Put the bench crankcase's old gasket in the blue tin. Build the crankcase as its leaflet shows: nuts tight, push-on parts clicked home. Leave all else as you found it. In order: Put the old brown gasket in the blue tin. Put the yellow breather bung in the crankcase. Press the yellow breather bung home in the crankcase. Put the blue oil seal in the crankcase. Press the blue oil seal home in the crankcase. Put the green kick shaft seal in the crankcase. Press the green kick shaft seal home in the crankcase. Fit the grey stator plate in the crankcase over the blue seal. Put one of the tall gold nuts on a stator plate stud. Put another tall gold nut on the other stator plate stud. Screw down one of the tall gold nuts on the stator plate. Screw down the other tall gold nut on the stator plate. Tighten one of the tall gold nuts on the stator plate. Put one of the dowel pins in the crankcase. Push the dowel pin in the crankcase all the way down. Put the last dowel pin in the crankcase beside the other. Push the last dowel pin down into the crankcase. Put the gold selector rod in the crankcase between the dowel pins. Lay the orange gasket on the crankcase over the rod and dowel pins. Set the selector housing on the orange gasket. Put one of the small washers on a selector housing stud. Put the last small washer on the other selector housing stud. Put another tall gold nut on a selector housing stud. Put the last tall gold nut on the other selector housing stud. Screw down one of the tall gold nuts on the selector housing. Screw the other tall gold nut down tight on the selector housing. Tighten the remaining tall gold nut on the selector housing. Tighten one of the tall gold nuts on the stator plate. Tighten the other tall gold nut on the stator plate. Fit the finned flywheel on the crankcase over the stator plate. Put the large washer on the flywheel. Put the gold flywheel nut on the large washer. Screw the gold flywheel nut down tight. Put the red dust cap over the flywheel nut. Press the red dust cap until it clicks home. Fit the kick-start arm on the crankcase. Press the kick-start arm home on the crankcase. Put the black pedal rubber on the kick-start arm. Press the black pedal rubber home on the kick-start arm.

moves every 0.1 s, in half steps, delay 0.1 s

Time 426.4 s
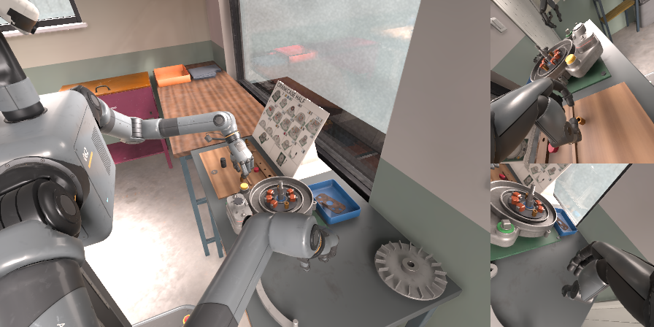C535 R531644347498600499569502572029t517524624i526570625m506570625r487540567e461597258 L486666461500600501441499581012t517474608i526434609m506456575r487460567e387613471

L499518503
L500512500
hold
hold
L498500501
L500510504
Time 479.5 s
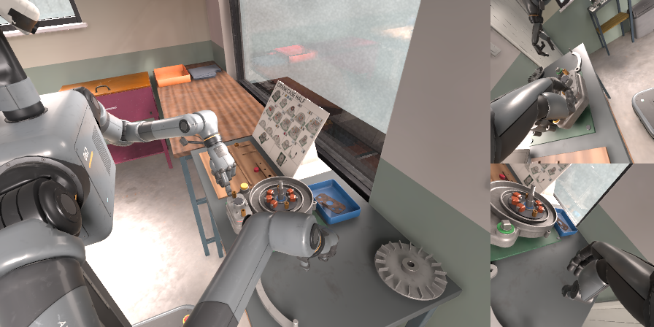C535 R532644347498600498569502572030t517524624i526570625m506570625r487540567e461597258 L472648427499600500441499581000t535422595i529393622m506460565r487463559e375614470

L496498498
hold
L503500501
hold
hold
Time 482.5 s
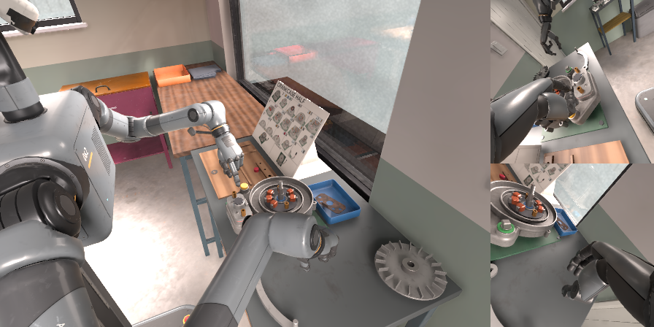C535 R531644347498600499569502572030t517524624i526570625m506570625r487540567e461597258 L478642432499600500441499581000t535436609i529390621m506459566r487463560e382612472

Lt486569515i500504502m500498508r500498506
Lt486553501r500498506
Lt491530495m500498504
Lt495514496
Lm500499501
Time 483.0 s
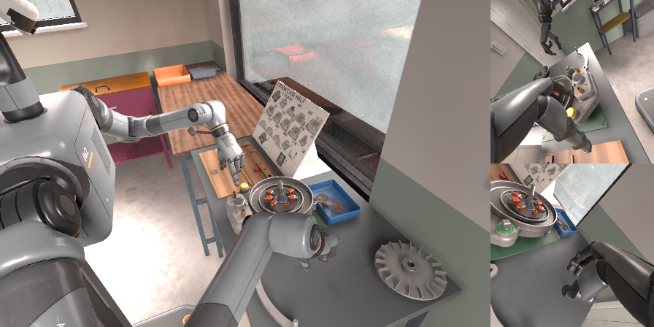C535 R531644347498600499569502572030t517524624i526570625m506570625r487540567e461597258 L478642432499600500441499581067t518511623i529398625m506457575r487460567e382612472

hold
hold
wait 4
R494498506500496500500t500503500i500497500m500497500 L497502511500502500500t500490502i500501500
R490498513500490500500t500502500i500499500m500499500 L494502525500504500500t500485502i500507500
R484498524500482500500t501508499i500496500m500496499r500500498 L488504542500506500500t500483498i499510500
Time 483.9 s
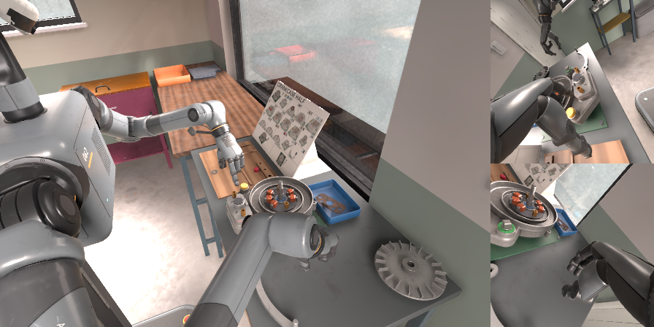C535 R531643347499600498568502574027t517525624i526569625m506569625r487540567e461596258 L478643434499600500442499582064t517508623i528400625m506456575r487460567e381612473

R478496532500476500500t500503500m500497500r500500499 L485506556500508500500t500487493i499509499
R472496538500472500500t500505499i500497499m500497499 L483506572500510500500t500488487i499509494
R469496545500468500500t500499500i500499500m500499500r500500501 L479508584500510500500t500489486i499511487e482486509
R467496549500464500500t500503499i500498499m500498499 L477508592500512500500t500489491i499512485e485488507
R464496548501462502500t501509498i500495499m500496499r500500498 L479508595500514500500t500497496i499510489e493482511
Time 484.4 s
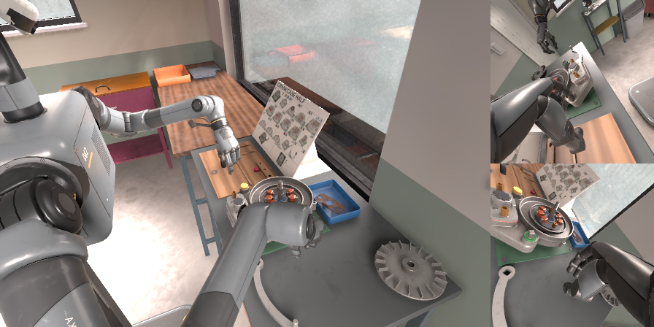C535 R523643358499600498546502589019t517530623i525565624m506565624r487540566e466596262 L473645453499600500449500586032t517486610i527418617m506456575r487460567e376608475

R465494547501464502500t500500501i500501500m500500501r500500501 L478510594501514502500t500497499i500503495
R465494547500464500500t500505499i500498500m500498500r500500499 L478508594501512502500t500498500i500503499
R464496548500464500500t499494502i500503501m500502501r500500501 L477506589500512500500t500498499i500502499
R465496550501464502500 L479506581502510499500t500493498i499508498m500500498r500499498
R467496549501464502500r500500501 L484508566503508501500t500499499i500502499m500500499r500500499
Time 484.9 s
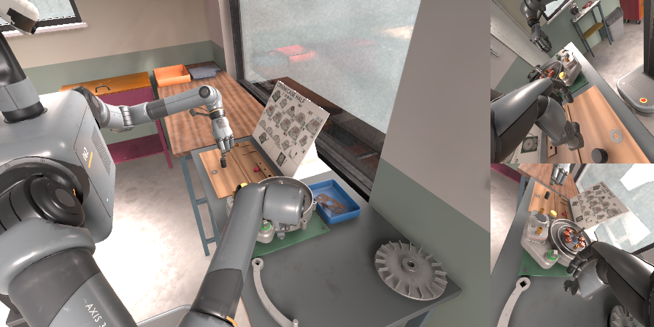C535 R513641371500600498513502599014t517533623i525564624m506563624r487540566e472598269 L467647478499600500461500592023t517481608i526426609m506456575r487460567e376603479

R467496549500464500500m500501500 L486512551501508502500t500493499i499507498m500500498r500500498
R464494548500464500500t500499500 L493514530t500502501i500498501m500500501r500500501
R464494548501464502500 L498516515
R463496551501462502500 L499516506
R465496550500464500500 L500510500
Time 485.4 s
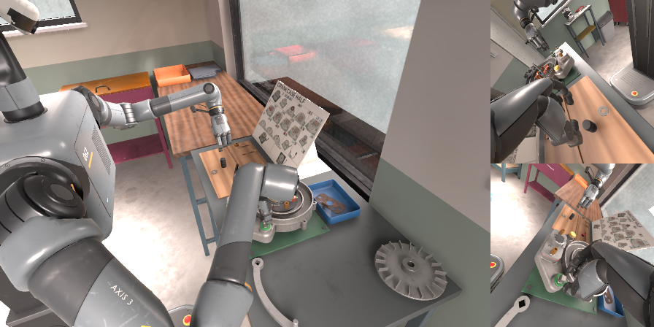C535 R504640384500600499477501597020t516529624i525565624m506565624r487540567e480600281 L464651488499600500465499593020t517479608i526428608m506456575r487460566e378602479

R464494548500464500500 L500506500
R464494548500464500500
R465494547500464500500
R465496547501464502500
R465496547501464502500
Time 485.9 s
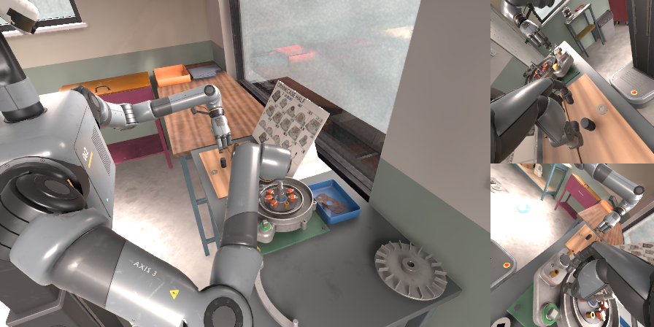C535 R494639398501600499445502583020t516529624i525565624m506565624r487540567e486600297 L464652489499600501464499593021t517480608i526428609m506456575r487460567e379602479

R464496548500464500500
R465494547500464500500
R469494545500466500500
R472496538500472500500
R478500530500478500500
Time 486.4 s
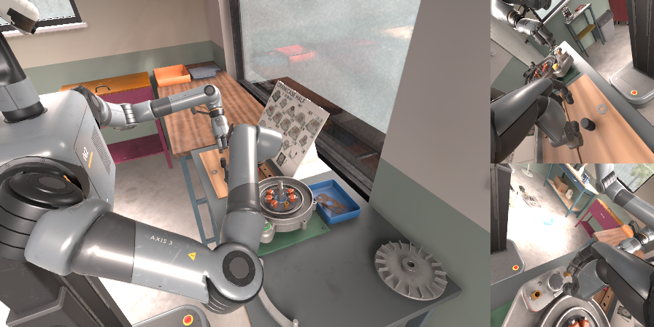C535 R484638410501600499420501560020t516529624i525565624m506565624r487540567e489599314 L464652489499600501464499593021t517480608i526428609m506456575r487460567e378602479

R485508518500486500500
R492516510500492500500
R496516505
R500512500
R500506500500500500500
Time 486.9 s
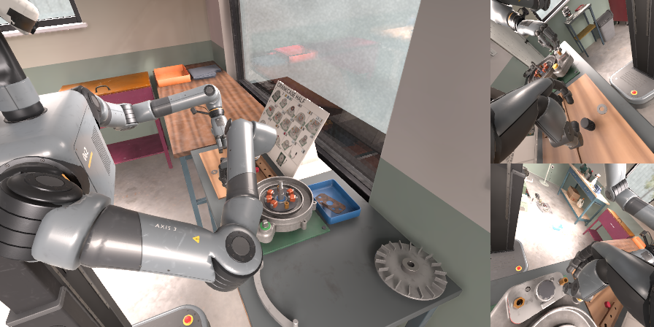C535 R481640414501600499415501552020t516529624i525565624m506565624r487540567e489600318 L464652489499600501464499593021t517480608i526428609m506456575r487460567e379602479

hold
hold
hold
R499506498503500501500
R499514498504500500500
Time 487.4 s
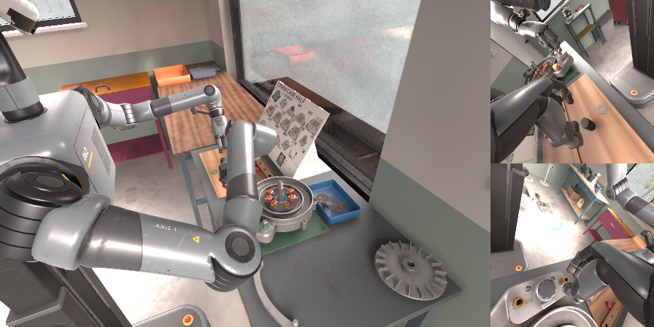C535 R481641414501600500415501552020t516529624i525565624m506565624r487540567e488600318 L464652489499600501464499593021t517480608i526428609m506456575r487460567e379602479

R500520500504500500500
R500522500
R500520500
R498514501
hold
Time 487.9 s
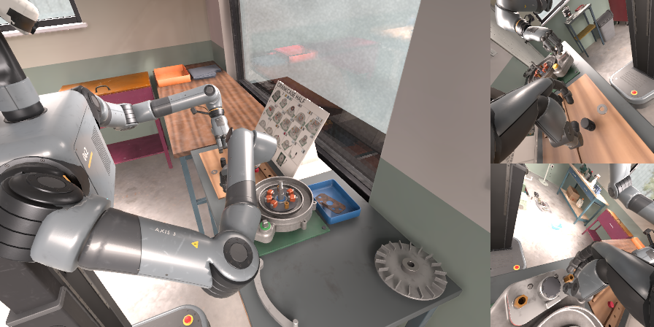C535 R481647415501600502415500552020t516529624i525565624m506565624r487540567e487602317 L464652489499600501464499593021t517480608i526428609m506456575r487460567e379602479

R500500500
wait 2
Rt500506500i500496500m500496500
hold
Rt500506500i500496500m500495500
Rt500506500i500495500m500495500
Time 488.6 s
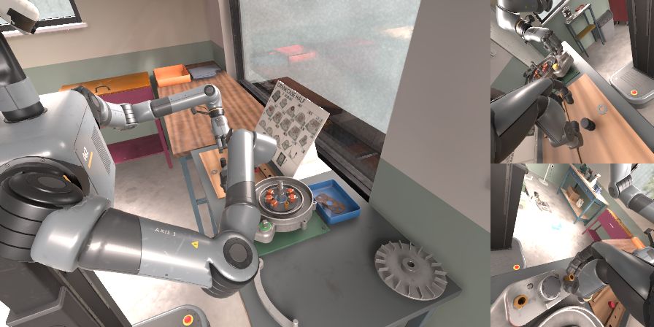C535 R481647415501600502415500552011t516534624i525562624m506561624r487540567e487602317 L464652489499600501464499593021t517480608i526428609m506456575r487460567e379602479

Rt500505500m500495500
Rt500501500i500499500m500495500
Ri500501500m500495500
Rt501509498i500495499m500498499
Rt503523491i499488496m500493495r500500497
Rt504531486i499485494m500489493
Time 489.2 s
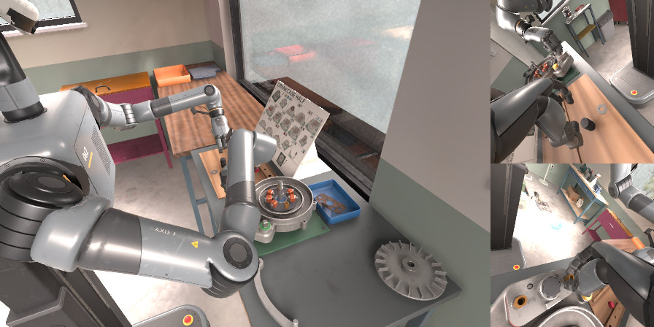C535 R481647415501600502415500552004t516537624i525560625m506556624r487540566e487602317 L464652489499600501464499593021t517480608i526428609m506456575r487460567e379602479

Rt504529487r500500497
Rt505529487i499483494m500489495r500500497
Rt506531485i498480492r500500497
Rt507534482i498478491r500500497
Rt507535481i498476490r500500497
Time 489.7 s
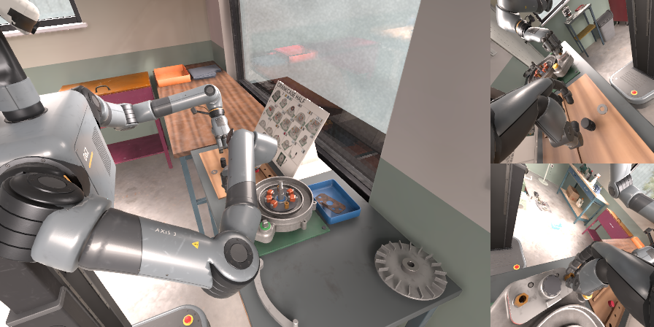C535 R482647414501600502415500552000t515540623i525561625m506548621r487540561e487602317 L465652488499600501464499593021t517480608i526428609m506456575r487460567e379602479

R496500500500508500500
R496500500500522500500r500501497
R496500500500530500500
R496500500500534500500
R495500503502536499500t509534481i498476489m500496498r500501499
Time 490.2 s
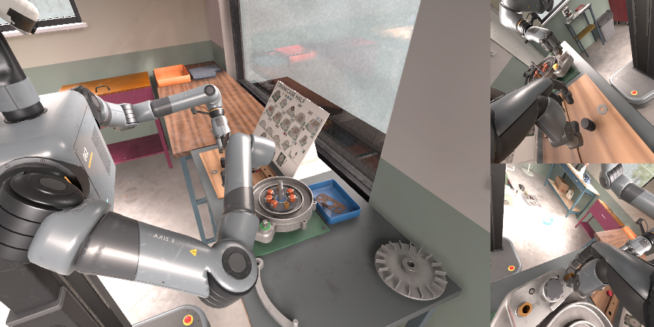C535 R482647414501600501428500569000t513541623i525560625m506548621r487541558e486604312 L465652488499600501464499593021t517480608i526428609m506456575r487460567e379602479

R495500503502536499500
R495500503500536500500
R497500502500534500500
R498500504502534499500t512534481m500496498r500501499
R496498505501536497500
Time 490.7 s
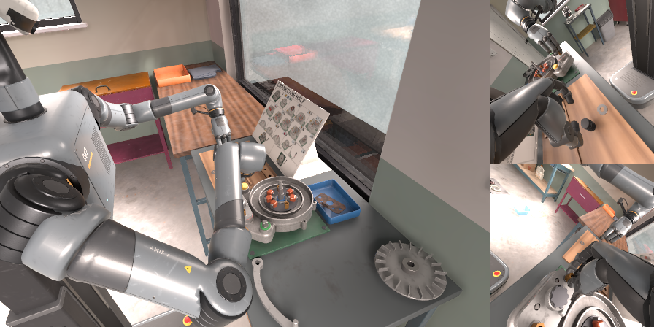C535 R481647414501600501454500589000t512541622i525559625m506548621r487542557e483608306 L464652488499600501464499593021t517480608i526428609m506456575r487460567e379602479

R498498504499536498500
R498500504500536500500
R498500504502532499500t514534481m500497498
R498500504502522499500
R499500506500516500500
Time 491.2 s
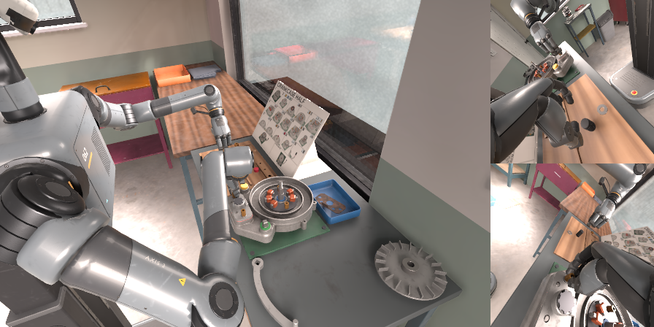C535 R481647414501600500480500598000t512541622i525559625m506549621r486543556e479612303 L464652488499600501464499593021t517480608i526428609m506456575r487460567e379602479

R499500506499512498500
R499500506499512498500t515535481i498478490m500497499
R499500506500514500500
R499500503500498500500
Rt516535480
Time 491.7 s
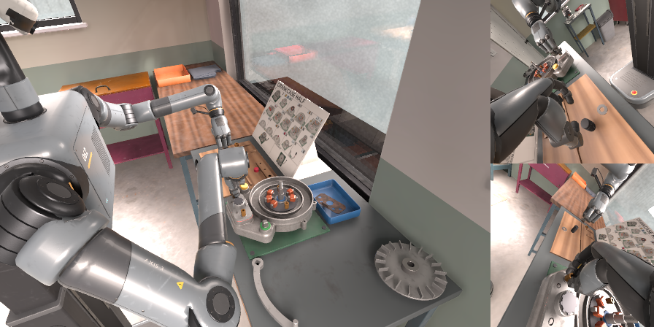C535 R481647414501600500487500599000t512541622i525560625m506549622r486543556e479613303 L464652488499600501464499593021t517480608i526428609m506456575r487460567e379602479

hold
R499500503
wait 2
R499502506499508498500t517535480i498477489m500498499
R498502508501514497500
R496502509501516497500
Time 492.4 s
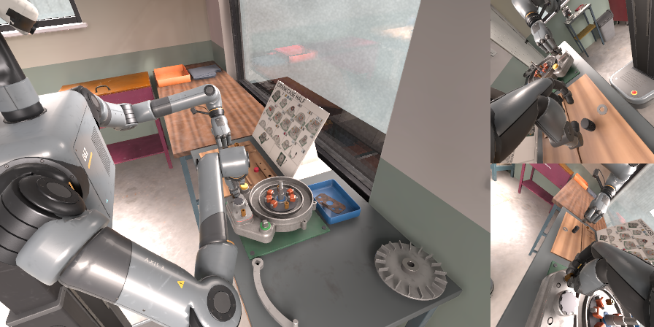C535 R481647414502600500490501599000t513540623i525559625m506548621r486543556e478613303 L464652488499600501464499593021t517480608i526428609m506456575r487460567e379602479

R498502508502516499500
R498502508500518500500
R498502508500518500500t518536479i498477489m500499500
R498502508500516500500
R498502508500516500500
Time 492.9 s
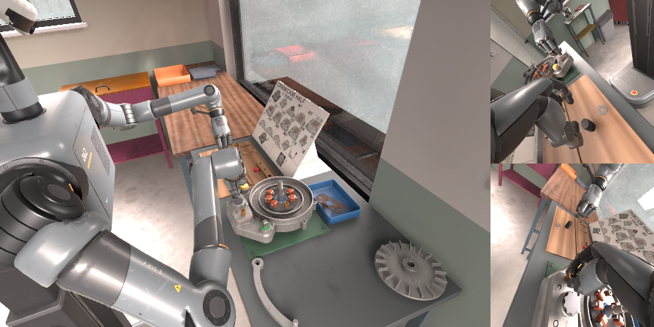C535 R481647414502600500504500600000t513540623i525559625m506548622r486543556e476616303 L464652488499600501464499593021t517480608i526428609m506456575r487460567e379602479

R498502508499518498500
R498502508501518497500
R500502507502518499500i498476488
R500502507500518500500t495530482i498482492m500492493
R497500502500518500500t492519489i498482493m500493495
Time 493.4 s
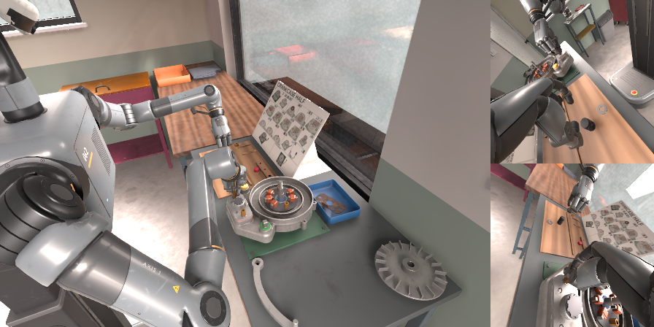C535 R481647415502600499520500598000t531555617i524557623m506544619r486543556e473619304 L465652489499600501464499593021t517480608i526428609m506456575r487460567e378602479

R494498499500516500500m500495496
R496498498500510500500
R496498498500504500500t493519488i498479491 L499498498
R496500498500502500500t493519488i498477491m500495497
hold
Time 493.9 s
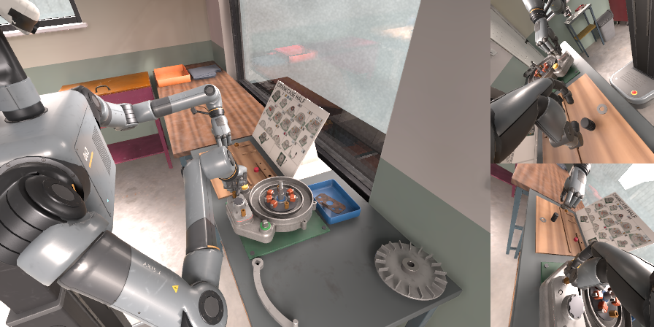C535 R481647415502600499528500596000t530556617i525561625m506543619r486543556e472620305 L465652489499600501464499593021t517480608i526428609m506456575r487460567e378602479

Rt495519488i498478491
R494498499t494512493i498481493m500500499r500499502
Rt491494502i499493497m500511503r500498506
R494496499t490476506i500503499m500519505
Rt489473506i500504499m500520505r500497507 L497500499
R498498497m500517504r500499505
R506500491t491476505m500508501r500500504
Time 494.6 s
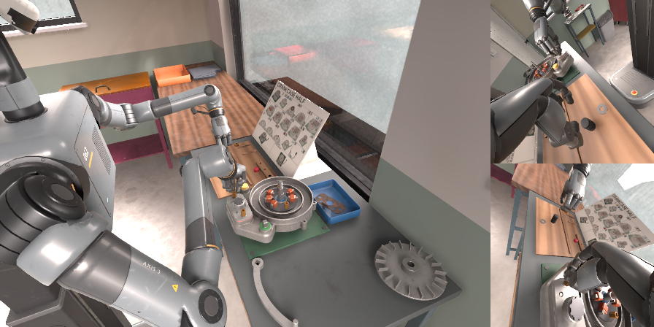C535 R480646416502600500527500596004t525542621i525563625m506562624r487540563e472620305 L464652489499600501464499593021t517480608i526428609m506456575r487460567e378602479

R507498493t490485501i500501500m500502500
R503498498t494494501
R498494501t498502500m500498500
R497490502500498500500t501505500
R498492501500476500500t502504499
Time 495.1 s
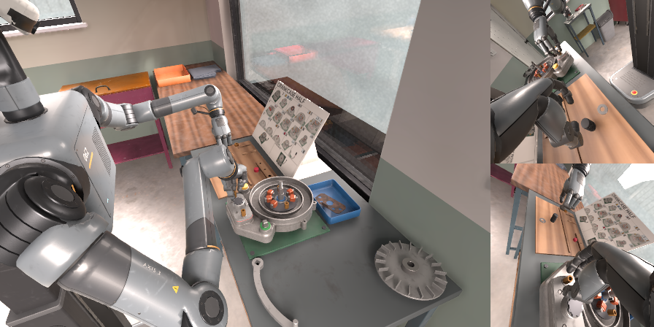C535 R481645415502600499528500596023t515525624i525565625m506566625r487541566e472620305 L465652488499600501465499593021t517480608i526428609m506456575r487460567e379603479

R502498499498448501500
R503500498498436501500t501501500
R502500499498434501500
R500504500501454502500
R500508500
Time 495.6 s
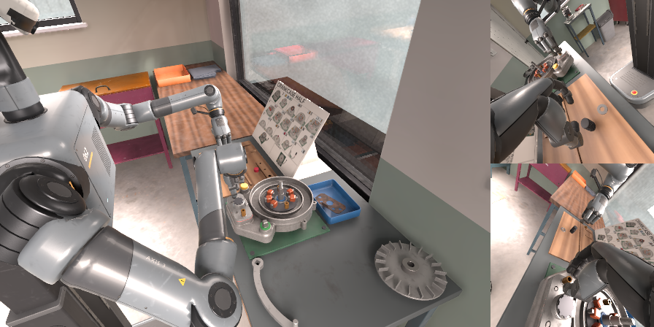C535 R481645415503600499479501598020t517528624i525565625m506565625r487541566e481611304 L465652488499600501464499593021t517480608i526428609m506456575r487460567e379602479

R499510498
R501510497500500500500
R502508499
hold
hold
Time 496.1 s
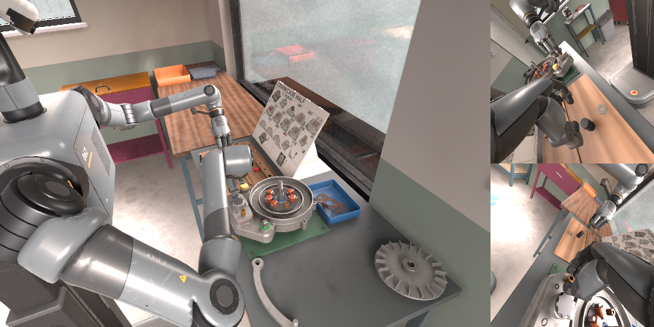C535 R481647415502600500476501597019t517530624i525565625m506565625r487541566e480611304 L464652488499600501464499593021t517480608i526428609m506456575r487460567e378602479

Rt500498500
Rt500501500i500498500m500498500
Rt500504500i500495500m500495500
Rm500495500
Rt500504500i500495500m500495500
Rt500499500i499495500m500495500
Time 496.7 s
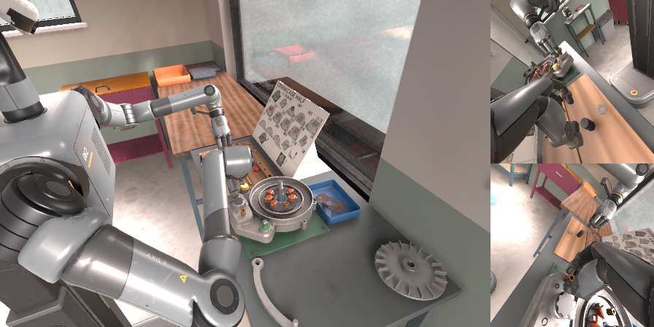C535 R481647415502600500476501597012t517532624i525561625m506561625r487541566e480611304 L464652488499600501464499593021t517480608i526428609m506456575r487460567e379603479

Ri500495500m500495500
Ri500498500m500495500
Ri500500499m500494500
Rt501510498i500494498m500497498
Rt501518495i499490497m500494496r500500497
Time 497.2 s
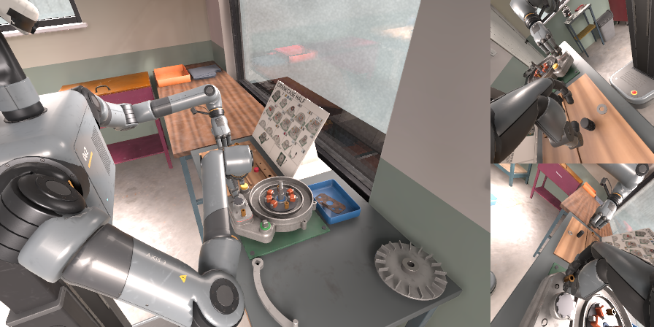C535 R481647415502600500476501597008t517531624i524558625m506554625r487541566e480611304 L464652489499600501464499593021t517480608i526428609m506456575r487460567e379603479

Rt502520493i499489496m500494495
Rt502522492i499487495m500493496r500500497
Rt504525490i499484494m500493496r500500497
Rt504526489i499483493r500500497
Rt505529486i498481491m500495497
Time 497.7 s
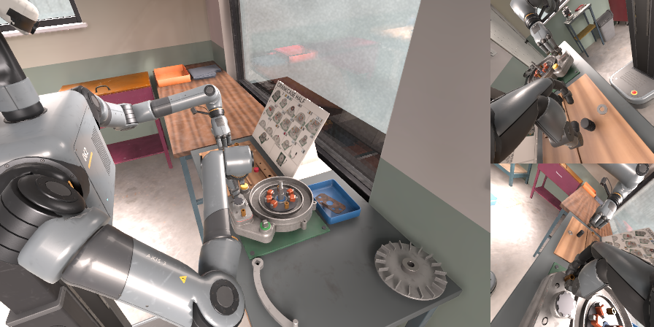C535 R481647415502600500476501597001t516535623i524557625m506548621r487541562e480611304 L464652488499600501464499593021t517480608i526428609m506456575r487460567e379603479

Rt507534483i498478489m500494497r500500497
R498498501500510500500t507533483i498477489
R498496501502520499500t508534483i498475489r500501497
R498496501502524499500i498475488m500496499
R497496502499526498500
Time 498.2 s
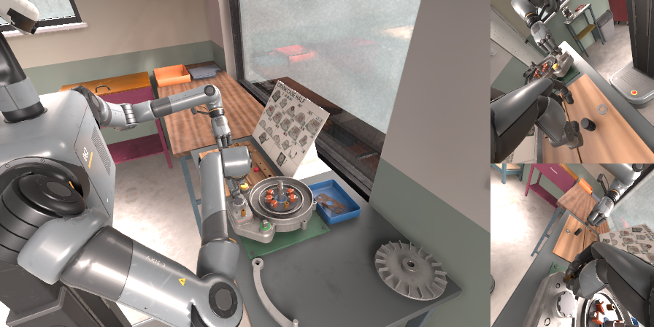C535 R481647415502600500485500599000t514537622i524557625m506546620r487541558e478613303 L465652488499600501464499593021t517480608i526428609m506456575r487460567e379603479

R498496504499526498500t510533483i498474488r500501499
R498496504500526500500
R497498502500526500500
R497498502501526497500t513533483i498474487m500497498r500501499
R497498502501522497500i498476488
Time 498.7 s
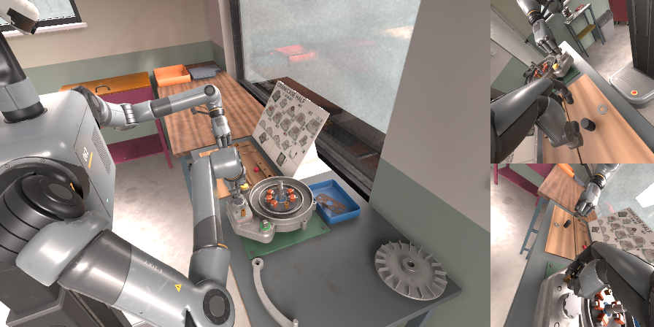C535 R481647415502600499509500600000t511538622i524557625m506546621r486542557e474617303 L464652488499600501464499593021t517480608i526428609m506456575r487460567e379602479

R497498502500516500500
R498498501500510500500t515534482
R498498504500510500500
R498500501500498500500
hold
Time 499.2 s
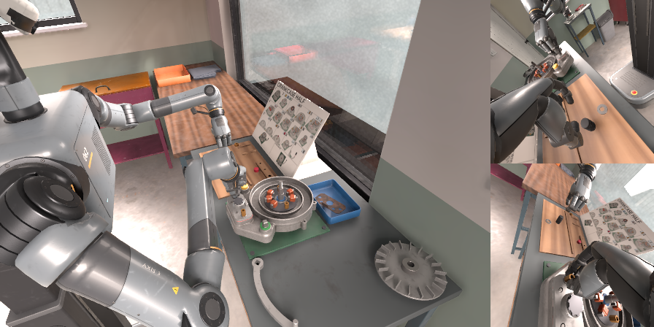C535 R481647414502600500520500598000t512537622i524557625m506547621r486543556e473619303 L464652488499600501464499593021t517480608i526428609m506456575r487460567e379602479

hold
Rt515534482i498474488m500497499
hold
R499500503499504498500
R498500504499510498500
R498500504499516498500
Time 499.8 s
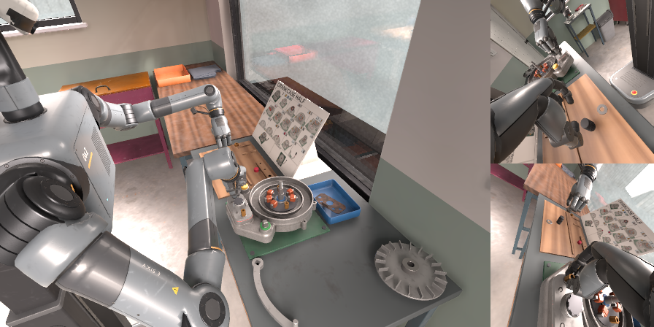C535 R481647414502600499520500598000t513537622i524557626m506547622r486543556e473619303 L464652488499600501464499593021t517480608i526428609m506456575r487460567e379603479

R498500504500518500500
R498500504500518500500t516535481i498474486m500498499
R498500504499516498500
R498500504499516498500
R499500506500518500500t507533482
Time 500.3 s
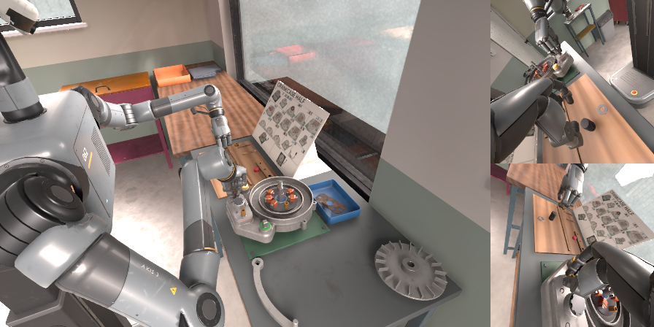C535 R481647414502600499534500594000t522538622i524557625m506547622r486543556e470621305 L464652488499600501464499593021t517480608i526428609m506456575r487460567e379603479

R499500506500518500500
R499500503499518498500t495527485i498478490m500490493
R494498499500518500500
R493498497500518500500
R493498497500516500500t493518490i498477490m500492495
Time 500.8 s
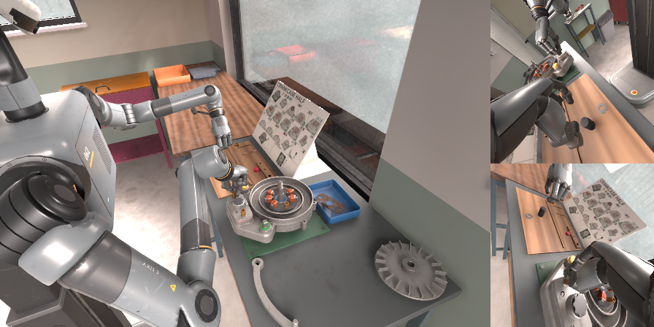C535 R481647415502600499549500587000t530552617i524556625m506543620r486543556e468624307 L465652489499600501464499593021t517480608i526428609m506456575r487460567e378603479

R493498497500516500500
R493500497500514500500
R493500497t493519489i498476490m500491494
Rt493520489i498476490
Rt493520488
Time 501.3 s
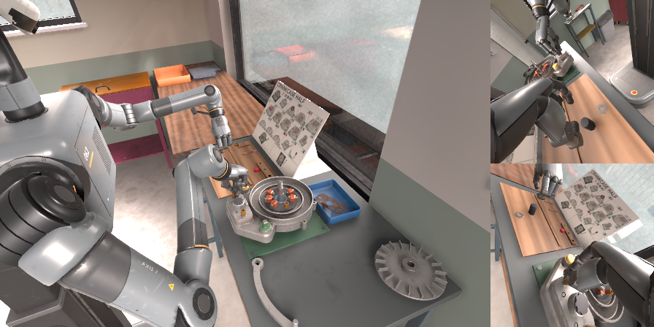C535 R481647416502600499556500583000t530552618i524555626m506543621r486543556e466625309 L465652489499600501464499593021t517480608i526428609m506456575r487460567e378602479

Rt493521488i498475489m500490493
Rt494518489i498478490m500492494r500500501
R493500497t492505497i499489495m500502499r500498504
R493498497t490486503i500504498m500514502r500498507
Rt490477505i501506498m500520503r500498509
R493496497t488472506i501509499m500521503r500499507
R499498494t488471506m500516502
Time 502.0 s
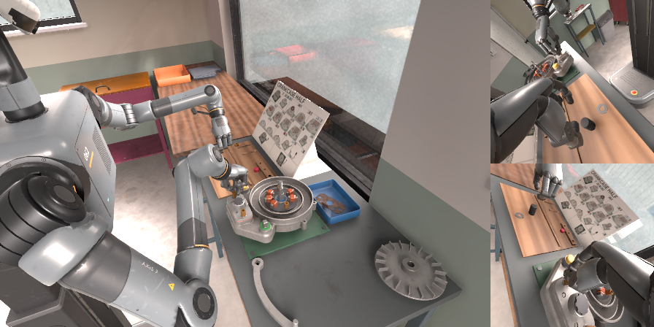C535 R480646416502600499556500583000t527546619i525560624m506558623r487541564e466625309 L464652489499600501464499593021t517480608i526428609m506456575r487460567e378602479

R503498493t487477503m500506501
R502496496t495496500m500500501
R500494500500498500500t500505500m500497500
R498490501500494500500t503508500
R498484501500494500500t502506500
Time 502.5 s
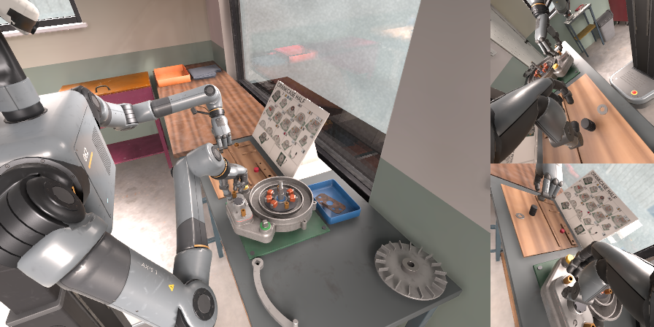C535 R481645415502600499555500583025t515524624i525565625m506566625r487540567e467624309 L465652488499600501465499593021t517480608i526428609m506456575r487460567e379603479

R502482499t501503500
R502484499
R500488500
hold
hold
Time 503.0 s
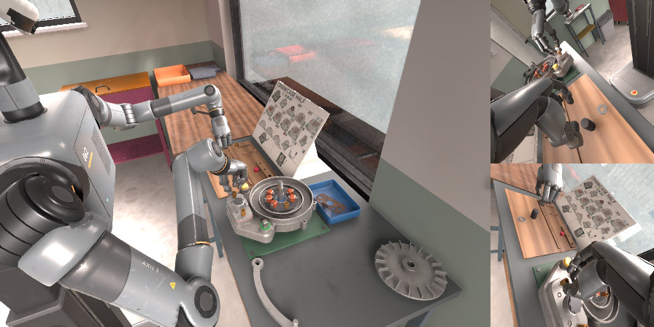C535 R481641415502600499553500585021t516528624i525565625m506566625r487540567e468624310 L465652488499600501464499593021t517480608i526428609m506456575r487460567e379603479

R500498500
hold
hold
R499500498498494501500
R499502498498490501500
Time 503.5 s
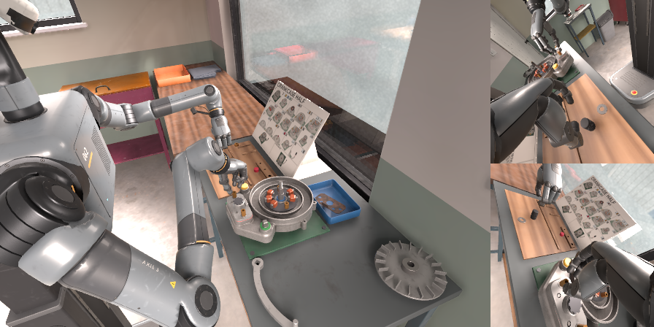C535 R480641415502600499553500585021t516528624i525565625m506566625r487540567e468623310 L464652488499600501464499593021t517480608i526428609m506456575r487460567e378603479

R502502499500484500500
R502500499500478500500
R502500499500474500500
R502500499500470500500
R499500498501470502500
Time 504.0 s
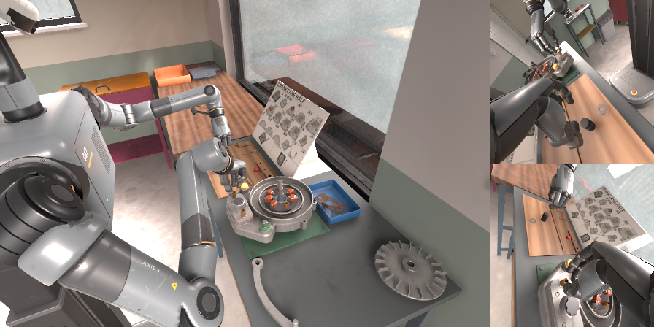C535 R481641415502600498535501594021t516528624i525565625m506566625r487540567e471621307 L464652488499600501464499593021t517480608i526428609m506456575r487460567e378603479

R499502498499470503500
R502502499499470503500
R502500499500470500500
R502500499500470500500
R501500497501470502500
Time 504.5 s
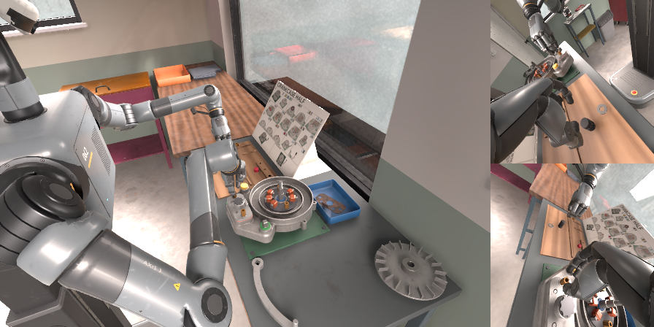C535 R481642415502600499507501600021t516528624i525565625m506566625r487540567e476616305 L464652488499600501464499593021t517480608i526428609m506456575r487460567e378603479

R501500497499470503500
R500502500498470501500
R500502500500468500500
R502500499501470502500
R502500499499474503500
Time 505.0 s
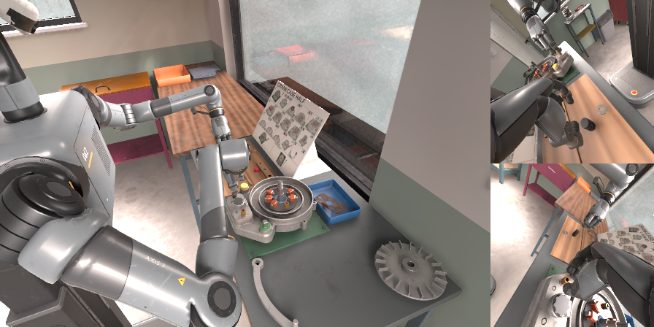C535 R481642414502600499477501597021t516528624i525565625m506566625r487540567e480612305 L464652489499600501464499593021t517480608i526428609m506456575r487460567e378603479

R501502497498476501500
R499510498500482500500
R500516500500488500500
R500520500
R500518500
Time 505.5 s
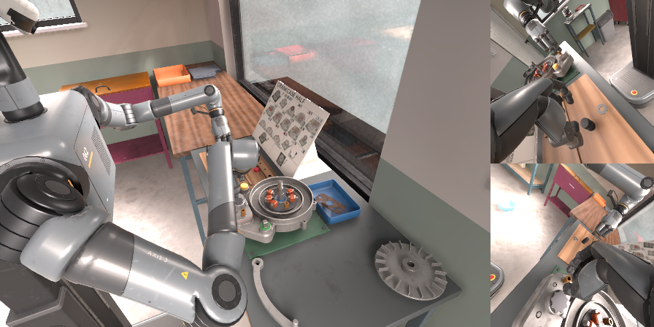C535 R481644414501600499460501592020t517529624i525565625m506566625r487540567e481610306 L464652488499600501464499593021t517480608i526428609m506456575r487460567e378602479

R501512497
R501506497t500497500
hold
R501502497t500495500
Rt500499501i500498500m500497500
Rt500501501i500495500m500495500
